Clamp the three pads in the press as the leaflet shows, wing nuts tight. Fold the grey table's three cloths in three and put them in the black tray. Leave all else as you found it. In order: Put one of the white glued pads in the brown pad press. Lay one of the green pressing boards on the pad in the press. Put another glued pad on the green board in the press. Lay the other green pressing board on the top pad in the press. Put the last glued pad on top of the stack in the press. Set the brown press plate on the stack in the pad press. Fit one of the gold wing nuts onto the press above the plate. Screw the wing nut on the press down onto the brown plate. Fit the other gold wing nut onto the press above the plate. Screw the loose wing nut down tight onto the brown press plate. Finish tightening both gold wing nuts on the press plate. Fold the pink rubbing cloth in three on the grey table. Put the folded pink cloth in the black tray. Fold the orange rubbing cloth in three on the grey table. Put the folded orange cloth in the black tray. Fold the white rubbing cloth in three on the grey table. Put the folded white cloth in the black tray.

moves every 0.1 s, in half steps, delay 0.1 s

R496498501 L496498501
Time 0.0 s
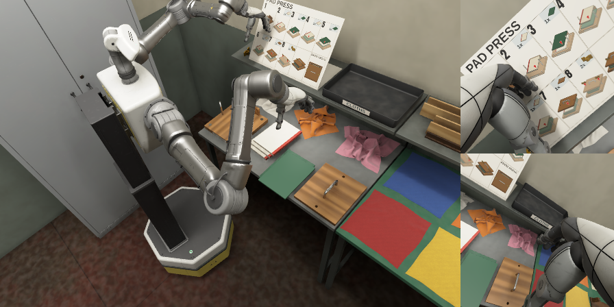C550 R523692446500600500582500558104t509490633i525612635m507613635r489613631e467697374 L503696588500600500418500442104t509510633i525388635m506387635r489387631e412673624

Rt500498500i500503499m500501500
Rt499491496i500512494m500507496r500503498
Rt498481490i500520488m500514491r500512493
Rt498477486i500524482m500522485r500520487
Rt498480486i500518484m500520484r500521485
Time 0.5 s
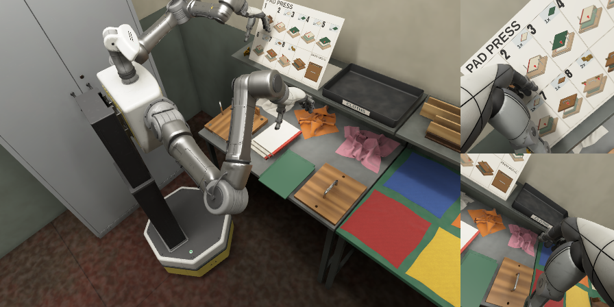C550 R523692446500600500582500558104t507476627i525627628m507623629r489621627e467697374 L503696588500600500418500442104t509510633i525388635m506387635r489387631e412673624

Ri500511488m500512489r500518484
Ri500505493m500508491
Rt500498498m500505495r500506494
hold
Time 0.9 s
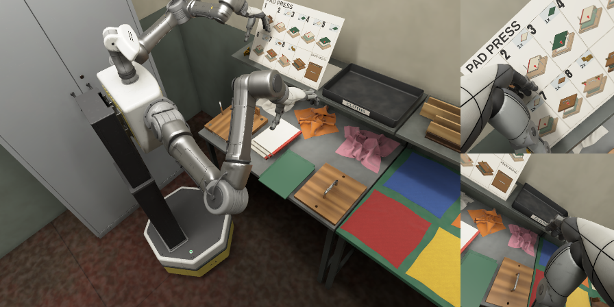C550 R523692446500600500582500558104t506461615i525641613m507639615r489641610e467697374 L503696588500600500418500442104t509510633i525388635m506387635r489387631e412673624

hold
R498502502500502502500
R501510504501506504500e504504503
R505520507503508507500e509514506 Le502502498
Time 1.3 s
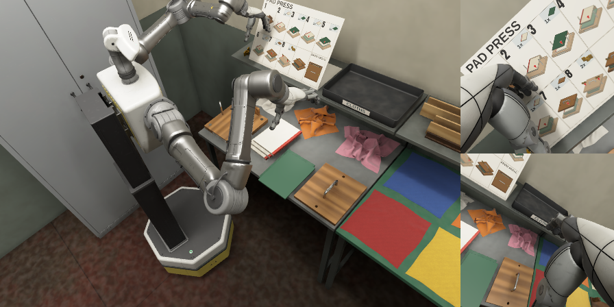C550 R523692446499600500582501558104t506461615i525642611m507643612r488643608e467697374 L503696588500600500418500442104t509510633i525388635m506387635r489387631e412673624

R509530510505512509500e511518508
R512540514506514513500e511520508
R513550518507518517500e514526511
R514556525507520517500e521530518
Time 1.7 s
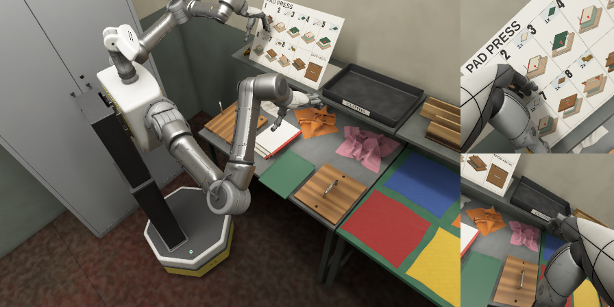C550 R526700449491599504587506550104t506461615i525642611m507643612r488643608e469702376 L503696588500600500418500442104t509510633i525388635m506387635r489387631e412672624

R515566533505522519500e527534523
R514572539505524521500e530536527
R512580547504526523500e533540532
R511584557504528523500e533540534
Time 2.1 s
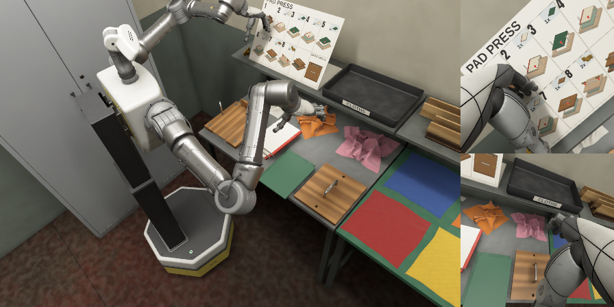C550 R529714456476597510592519535104t506461615i525642611m507643612r488643608e475710381 L503696589500600500418500442104t509510633i525388635m506387635r489387631e412673624

R507588566502528523500e536542541
R502590573500528522500e539540545 L496498499
R495592580498528522500e542540552
R489592587495528519500
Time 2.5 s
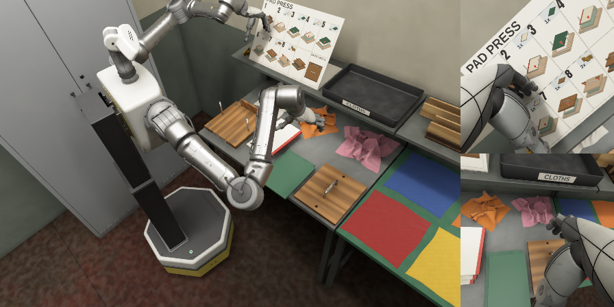C550 R530730468464592516592533519104t506461614i525642611m507643612r488643608e481715387 L503696588500600500418500442104t509510633i525388635m506387635r489387631e412672624

R484592593491526515500
R478590596490524512500e547534573
R469586598488524510500e546524575
R466582596487524506500e544516574
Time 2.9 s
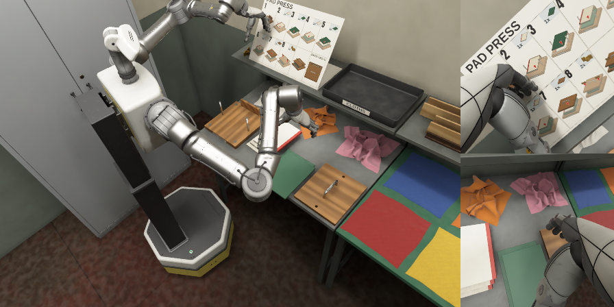C550 R527752489455587518588547496104t506461614i525642611m507643612r488643608e492723404 L503696588500600500418500442104t509510633i525388635m506387635r489387631e412672624

R460576591486522500500e543512580
R460570582485520495500e541506580
R459566576483518493500e539500582
R460560568484516489500e537494581
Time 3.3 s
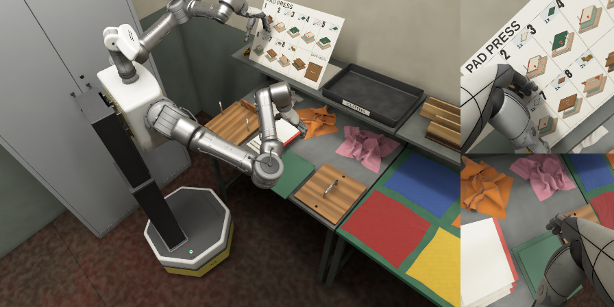C550 R520768507457589515586545477104t506461614i525642611m507643612r488643608e501724421 L503696588500600500418500442104t509510633i525388635m506387635r489387631e412672624

R462554558484514485500e531492578
R465548549487512482500e528486576
R469540539487510480500e525482569
R475536530490508478500e523476569
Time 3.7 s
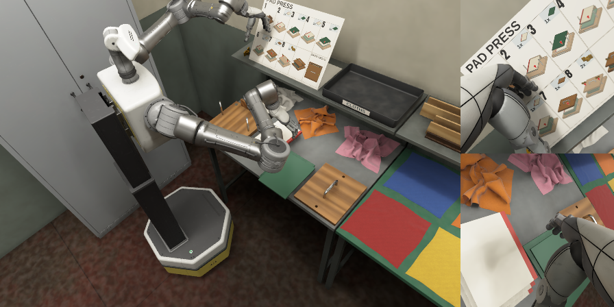C550 R513780519468595508588532464104t506461614i525642611m507643612r488643608e507721436 L503696588500600500418500442104t509510633i525388635m506387635r489387631e412672624

R480530525490508478500e520478564
R487524518491506478500e514480559
R490518512493506479500e511480553
R494514509495504479500e510476546
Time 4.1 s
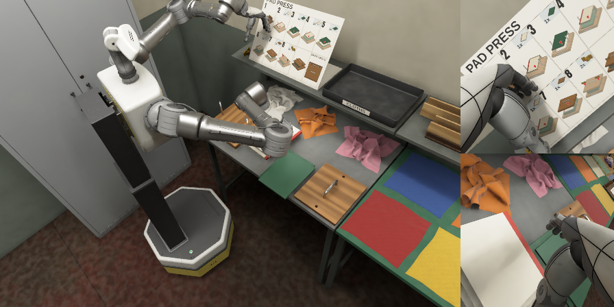C550 R511787523484599503589516458104t506461614i525642611m507643612r488643608e510717448 L503696588500600500418500442104t509510633i525388635m506387635r489387631e412672624

R495510505497502481500e507480540
R497506504496502485500e507482534
R498504502498502488500e504488527
R500502500499502492500
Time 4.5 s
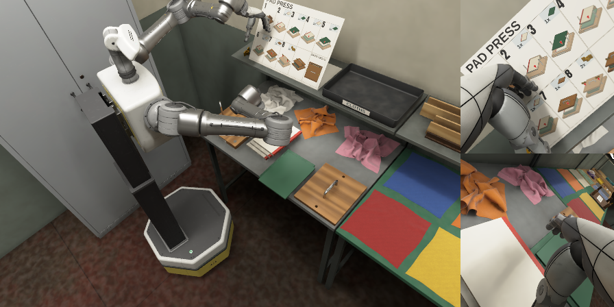C550 R511789524497600500590503456104t506461614i525642611m507643612r488643608e512713454 L503696588500600500418500442104t509510633i525388635m506387635r489387631e412672624

R500500500499500496500e502492512
hold
hold
hold
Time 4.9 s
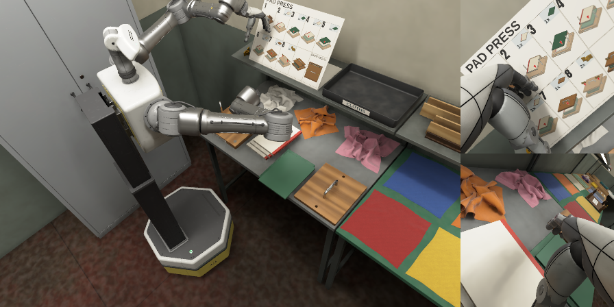C550 R511790524500600500589500455104t506461614i525642611m507643612r488643608e512712455 L503696588500600500418500442104t509510633i525388635m506387635r489387631e412672624

hold
hold
R494496501
hold
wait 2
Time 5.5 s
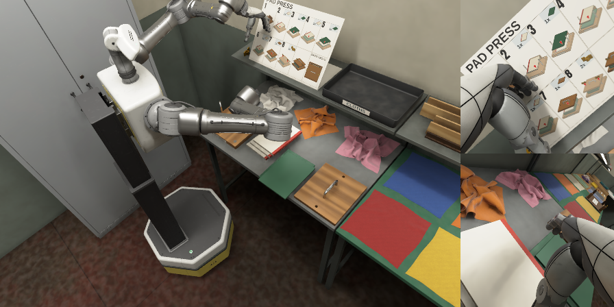C550 R511789524500600500589500455104t506461614i525642611m507643612r488643608e512712455 L503696588500600500418500442104t509510633i525388635m506387635r489387631e412672624

R502504502500508498500t500501501i500497503m500497503r500497503
R505512507500518498500t500503502i500495505m500495505r500495505
R506520511500526500500i500496505r500495505
R508524513500530500500t500501500i500499501m500499501
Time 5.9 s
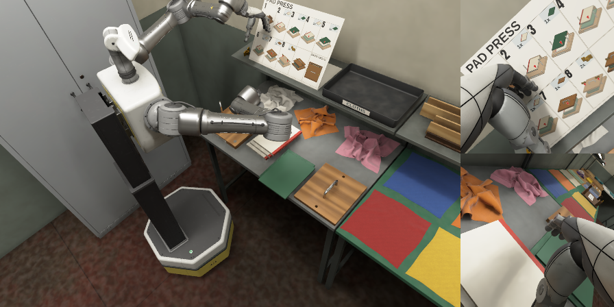C550 R512792525500600500584500446104t506463616i525638616m507638616r489639613e511715458 L503696588500600500418500442104t509510633i525388635m506387635r489387631e412672624

R508526513500532500500t499505503i500498501m500498501
R508526513500532500500t500502501i500499501m500499501
R508532512500528500500t499504503i500498502m500499501e491526531
R507540509500522498500t500499499i500500501m500500501e491526531
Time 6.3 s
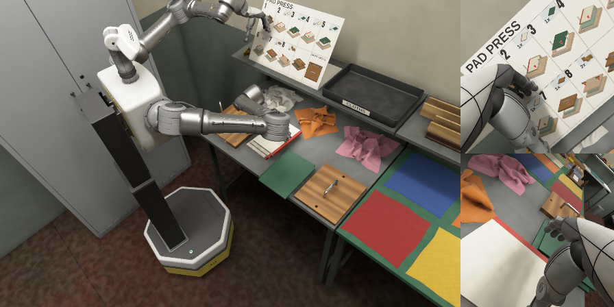C550 R514798528499600500570500429104t506466618i525637617m507637617r489638614e509721464 L503696588500600500418500442104t509510633i525388635m506387635r489387631e412672624

R503542505500514498500
R500538502
R498532500
R498526500
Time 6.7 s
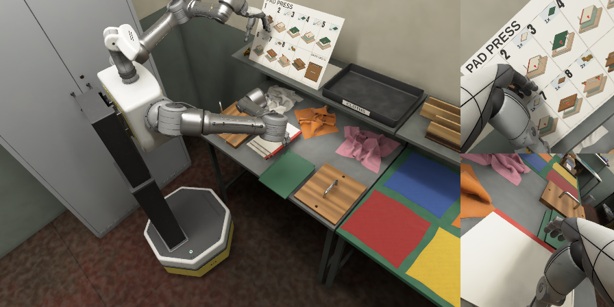C550 R515807529500600500565500424104t506466618i525637617m507637618r489638614e508726467 L503696588500600500418500442104t509510633i525388635m506387635r489387631e412672624

R496514499
hold
R498498500
hold
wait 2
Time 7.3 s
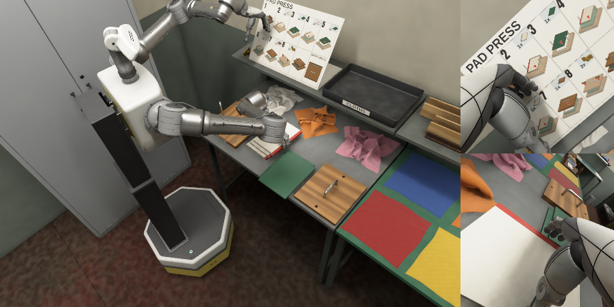C550 R515809529500600500565500424104t506466618i525637617m507637618r489638614e507727467 L503696588500600500418500442104t509510633i525388635m506387635r489387631e412672624

R498502500
R498506500
R498508500
R498506502
hold
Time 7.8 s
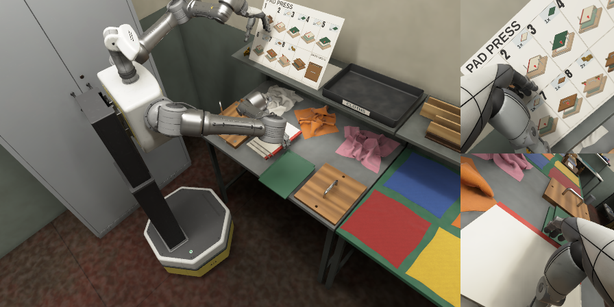C550 R515810529500600500565500424104t506465618i525637617m507637618r489638614e507728467 L503696588500600500418500442104t509510633i525388635m506387635r489387631e412672624

hold
hold
Ri500496503m500496503r500496503
Ri500493506m500493506r500493506
Ri500490508m500490508r500490508
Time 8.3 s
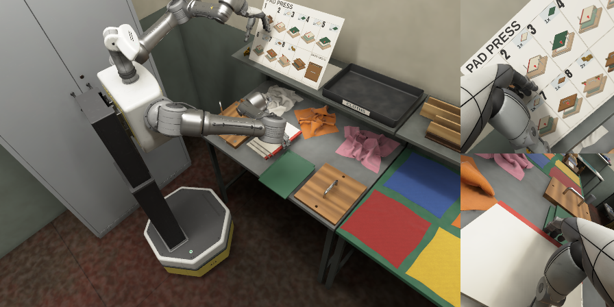C550 R515810529500600500565500424104t506465617i525633620m507634621r489634617e507728467 L503696588500600500418500442104t509510633i525388635m506387635r489387631e412672624

Ri500489509m500489509r500489509
Rt500504503i500498501m500499500r500495504
Rt500507505i500499499m500502497r500499500
R496502501t500511507i500498500m500501498r500498501
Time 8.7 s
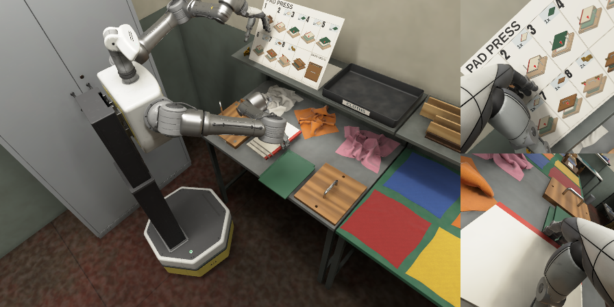C550 R515810529500600500565500424104t506465618i525630624m507629624r489628623e507728467 L503696588500600500418500442104t509510633i525388635m506387635r489387631e412672624

Rt500510506m500498501r500499500
Rt500509505i500496502r500499500
Rt500508504r500498501
Rt500508505m500497501r500498501
Rt500508505r500498500
hold
R498500498
R498496498t500508505r501500500
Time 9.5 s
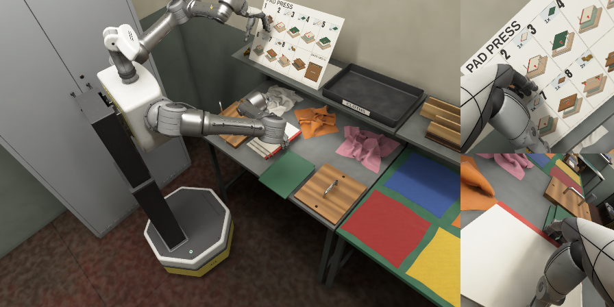C550 R515810529499600501565501424104t506467619i525630623m507630624r488629621e507728467 L503696588500600500418500442104t509510633i525388635m506387635r489387631e412673624

R498490500
R498484500t499507504
R498480500t499505503m500497501r500498501
R498478500t499503502
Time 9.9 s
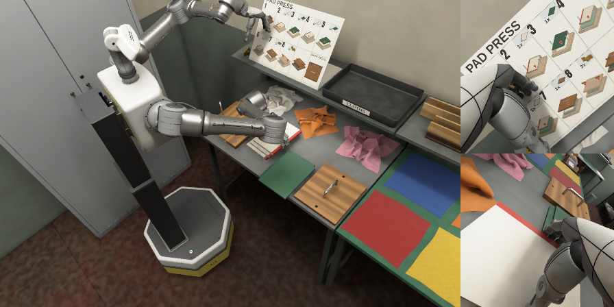C550 R515809529499600501565501424104t507470621i525629624m507629625r489629621e507727467 L503696588500600500418500442104t509510633i525388635m506387635r489387631e412672624

R498476500t499502501i500497502
R498476500t499502501e505482507
R498482500t499503501i500498501e503486507
R498490500t499496501i500500501m500499502r500497502
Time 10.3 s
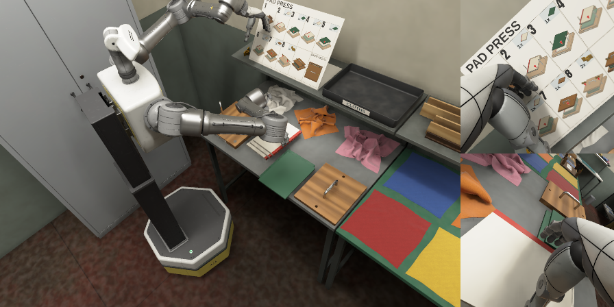C550 R515804529500600500565500424104t507474623i525625626m507626626r489628622e508724467 L503696588500600500418500442104t509510633i525388635m506387635r489387631e412672624

Rt500501502i500498502m500497503r500496503
Rt501505502i500498502m500497503r499496503
Rt501508503i500499501m500499500r499496503
Rt499512505i500491504m500494502
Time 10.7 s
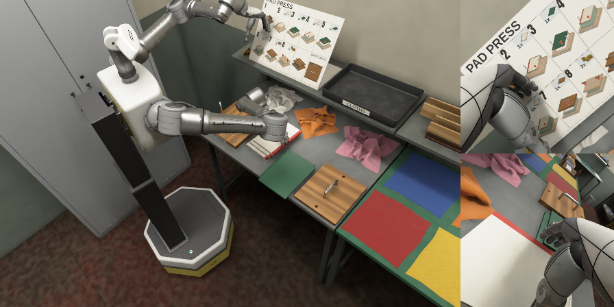C550 R515803529500600500565500424104t507476627i525624628m507624628r489624625e508724467 L503696588500600500418500442104t509510633i525388635m506387635r489387631e412672624

Rt500500499i500500501m500499501r500500501
Rt500499499i500499501m500498502r501500500
hold
Rt500499500m500500501
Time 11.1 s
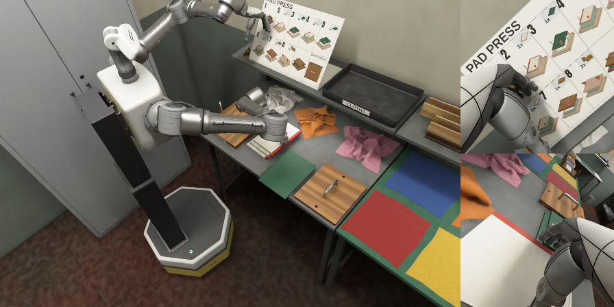C550 R515803529500600500565500424104t508481628i525621630m507621630r489622626e508724467 L503696588500600500418500442104t509510633i525388635m506387635r489387631e412672624

Rt499494499i500507496m500507496r500507496
Rt498485493i500513491m500516488r500513490
Rt498482487i500521483m500518484r500516487
Ri500514487m500511489r500510490
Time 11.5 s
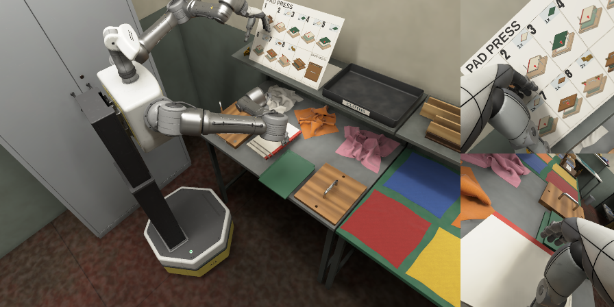C550 R515803529500600500565500424104t506468623i525634621m507635620r489634617e508724467 L503696588500600500418500442104t509510633i525388635m506387635r489387631e412672624

Ri500509491m500507492r500507493
Rt500498497r500506494
Rm500503498
hold
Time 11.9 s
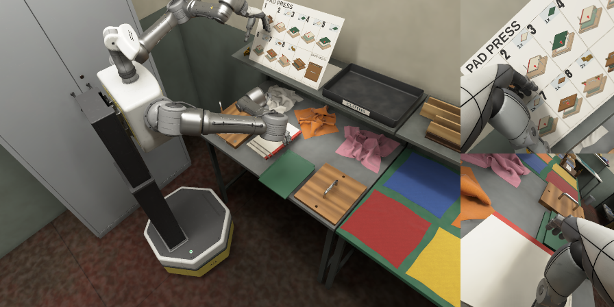C550 R515803529500600500565500424104t506461615i525643612m507642612r489643609e508724467 L503696588500600500418500442104t509510633i525388635m506387635r489387631e412672624

hold
Rt500506506
Rt501509508
hold
Rt500505505
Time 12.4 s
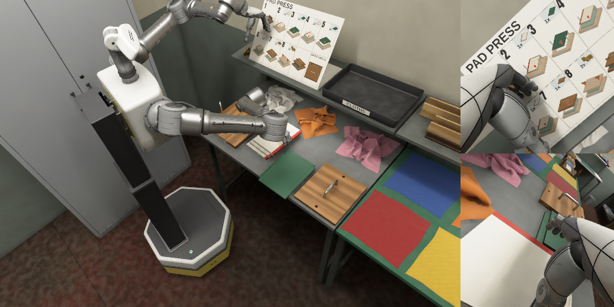C550 R515803529500600500565500424104t506468622i525643612m507643612r489643608e508724467 L503696588500600500418500442104t509510633i525388635m506387635r489387631e412672624

Rt500503503
Rt500503503
Rt500503502
hold
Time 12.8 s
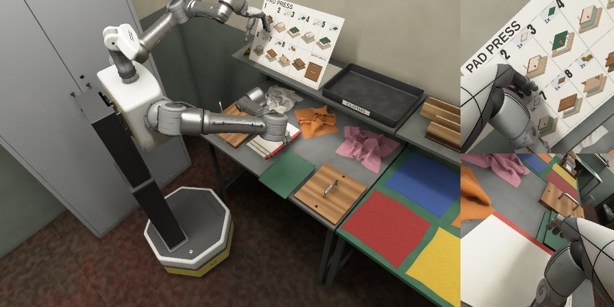C550 R515803529500600500565500424104t507477628i525643612m507643612r489643608e508724467 L503696588500600500418500442104t509510633i525388635m506387635r489387631e412672624

hold
R497502506502500502500
R496504510505500505500
R496508513507500505500
R496510513507500505500
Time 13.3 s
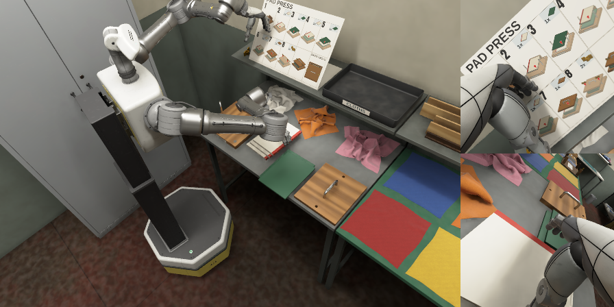C550 R515804530498600502565502424104t507476627i525643612m507643612r489643608e508724467 L503696588500600500418500442104t509510633i525388635m506387635r489387631e412672624

R496512512507500505500
R497514508505500505500
R497514504504500503500
R495514503
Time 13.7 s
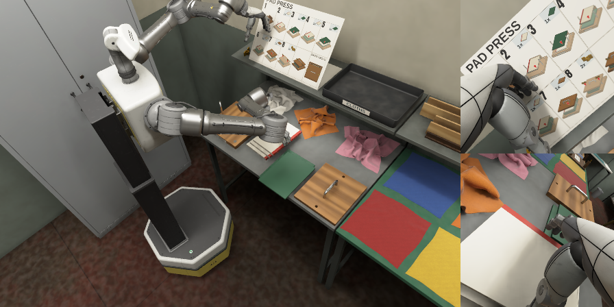C550 R514807533494600506565509425104t507475627i525643612m507643612r489644608e507726466 L503696588500600500418500442104t509510633i525388635m506387635r489387631e412672624

R498512500
R498508500
R498504500
hold
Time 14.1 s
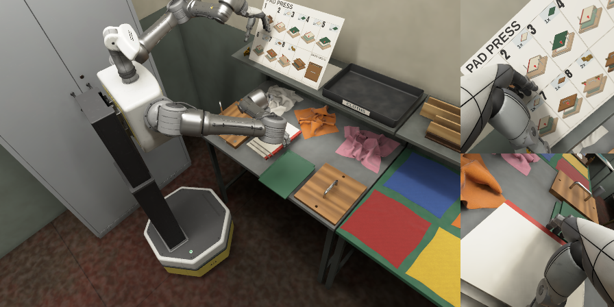C550 R514810533494600507565509425104t507475627i525643612m507643612r489644608e507727467 L503696588500600500418500442104t509510633i525388635m506387635r489387631e412672624

hold
hold
Rt502518507
Rt503519507
Rt502517505
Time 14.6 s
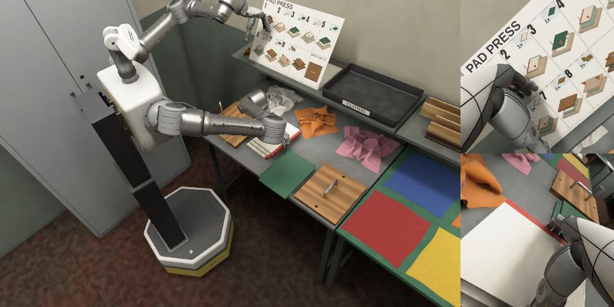C550 R514810533494600507565509425104t508481630i525643612m507643612r489644608e507727467 L503696588500600500418500442104t509510633i525388635m506387635r489387631e412672624

Rt501509503
Ri500498501m500498501
hold
hold
hold
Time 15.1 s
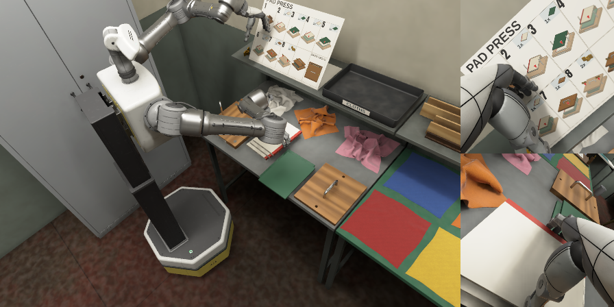C550 R514810533493600508565510425104t508482630i525644611m507644612r489644608e507727467 L503696589500600500418500442104t509510633i525388635m506387635r489387631e412672624

R498500498
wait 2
R498496498
R498492498
R498488498
R498486498
R500484500
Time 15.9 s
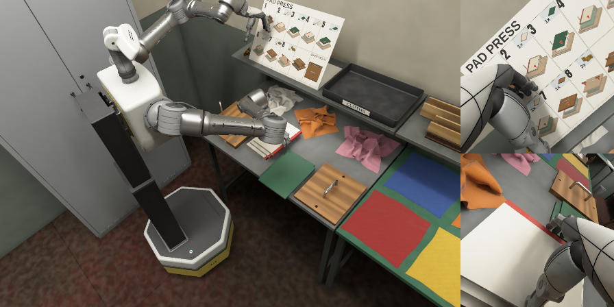C550 R514808533494600507565510425104t508486631i525643611m507644612r489644608e507727466 L503696589500600500418500442104t509510633i525388635m506387635r489387631e412672624

R500480500t501506502
R498478500t501506502
R498480500
hold
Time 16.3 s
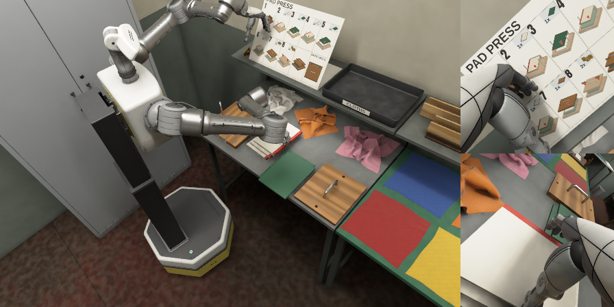C550 R514805533494600507565509425104t509493634i525642612m507643613r489644608e508725466 L503696588500600500418500442104t509510633i525388635m506387635r489387631e412672624

R498494500
hold
hold
R509498497495500495500t498486495i500489510m500488511r500488511
R521496495491500492500t497474488i500490509m500491509r499493507
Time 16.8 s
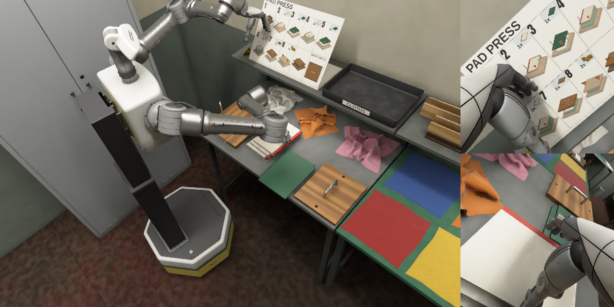C550 R514804533494600507565509425104t509494634i525642612m507642613r489643608e508725466 L503696588500600500418500442104t509510633i525388635m506387635r489387631e412672624

R523494496491500492500t497474485i500496504m500496503e502488523
R519494495491498492500t498480486i500505496m500505495r500504496e501492516
R511496498t499490491i500506495e500496512
R502498498498500498500
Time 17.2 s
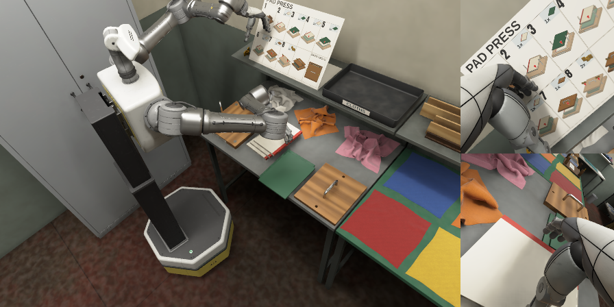C550 R519803532499600500566500425104t506465618i525638617m507638617r488638613e508723469 L503696589500600500418500442104t509510633i525388635m506387635r489387631e412672624

hold
hold
R498506500
R498512500
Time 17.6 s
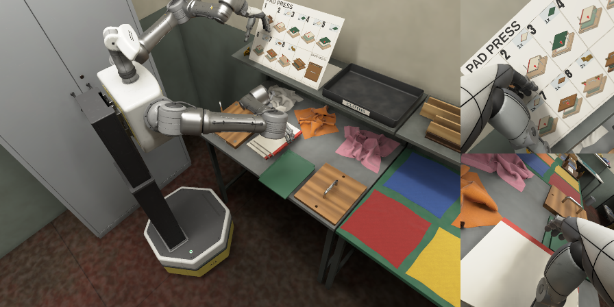C550 R520803532500600500566500425104t506463616i525640615m507639616r489640612e508723469 L503696588500600500418500442104t509510633i525388635m506387635r489387631e412672624

R498518500
R498518500
R496516499
R496514499
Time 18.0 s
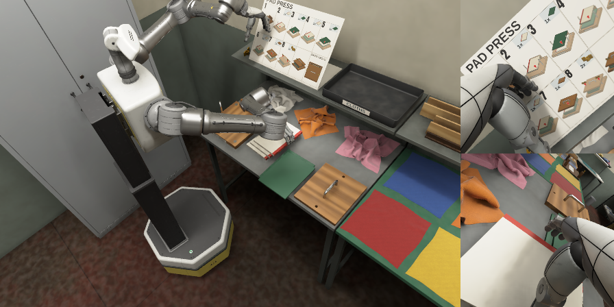C550 R520807532500600500566500425104t506463616i525640615m507639616r489640612e507725469 L503696588500600500418500442104t509510633i525388635m506387635r489387631e412672624

R498512500
R498510500
R498504500
hold
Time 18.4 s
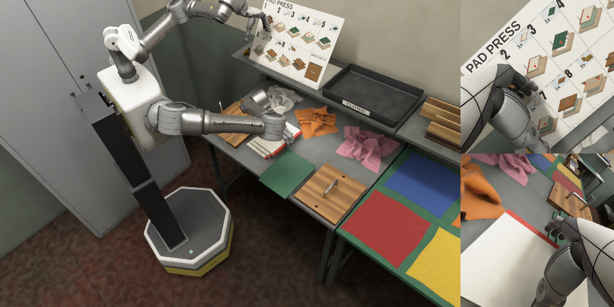C550 R519810532500600500566500425104t506463616i525640615m507639616r489640612e507727470 L503696588500600500418500442104t509510633i525388635m506387635r489387631e412672624

hold
Rt500504503i500496504m500496504r500497503
Rt500506507i500492507m500493507r500493506
Rt501511509i500489509m500490508r500490509
Rt500507506i500489509m500489508r500489509
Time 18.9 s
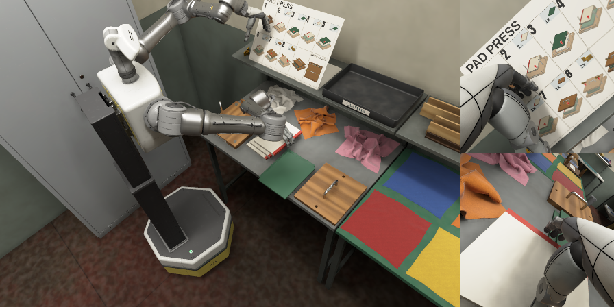C550 R519810532500600500566500425104t506466620i525634620m507634621r489635616e507727470 L503696588500600500418500442104t509510633i525388635m506387635r489387631e412672624

Rt500498497i500489508m500489508r500489509
Rt500505503i500498500m500500499r500499500
Rt500511507i500498499r500498501
Rt500515510
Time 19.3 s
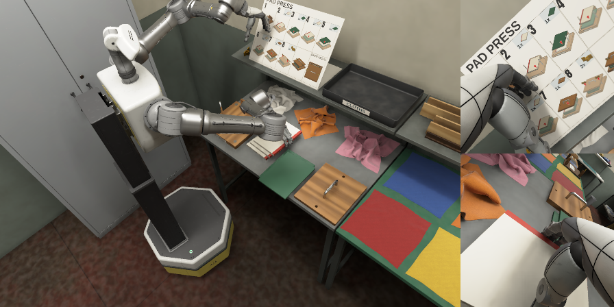C550 R520810532500600500566500425104t506465619i525628625m507628626r489627623e507727470 L503696588500600500418500442104t509510633i525388635m506387635r489387631e412672624

Rt500511507i500500499m500500499r500501500
Rt500510505r500499500
Rt500508503i499498501
Rt500507503i499496502m500498501
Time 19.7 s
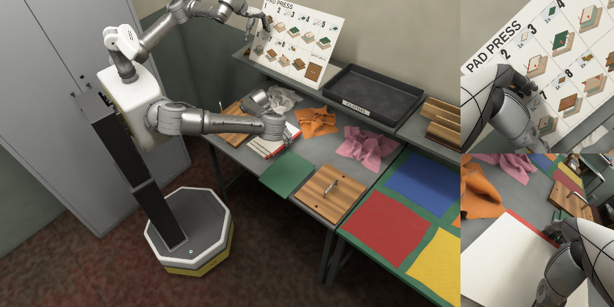C550 R519810532499600501566501425104t506471624i525631622m507631623r489631621e507727469 L502696589500600500418500442104t509510633i525388635m506387635r489387631e412672624

Rt499505502i499493504m500495502
Rt498505502i500491504
Rt498505502m500493502
R498502498498496498500t498506502i500491504
R497502495498488498500t498507502m500494502r500495502
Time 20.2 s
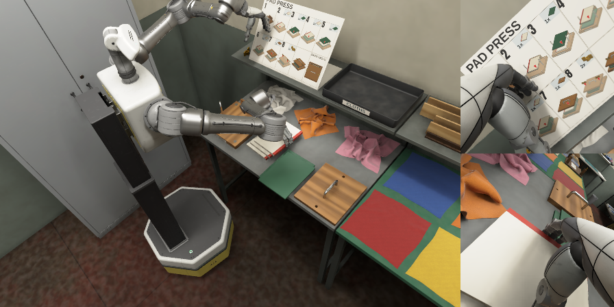C550 R519810532499600501566501425104t507472625i525632622m507632623r489631621e507727469 L503696588500600500418500442104t509510633i525388635m506387635r489387631e412672624

R493502493498478498500t498506502
R491502490496472497500t497505502m500493503
R488502490496468497500t497504502r501495502
R488500488498466498500t497505501i500489505e507486485
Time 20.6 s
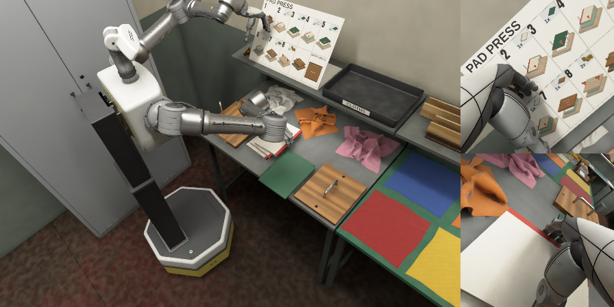C550 R519810531499600501576501435104t507472625i525632622m507632623r488631620e508725466 L503696588500600500418500442104t509510633i525388635m506387635r489387631e412672624

R486502486498464498500t497507502i500491504r501497501e507482481
R485502483498462498500t497507503i499492504
R483502481498462498500t496504501i499491504
R483502481498462498500t496504501i499489505
